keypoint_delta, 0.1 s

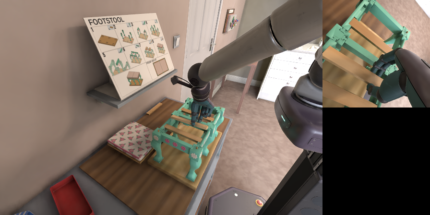R 152 424 534, -12 96 -25, 55 27 79, 22, tips 17 29 123, 24 66 125, 7 66 125, -10 43 56, -22 42 51. Base. Camera 659, 1 55 84, 100 -1 0

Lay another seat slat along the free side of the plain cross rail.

R503509499505504513487496490t500506498i499496499m500497499r500500500l501499501
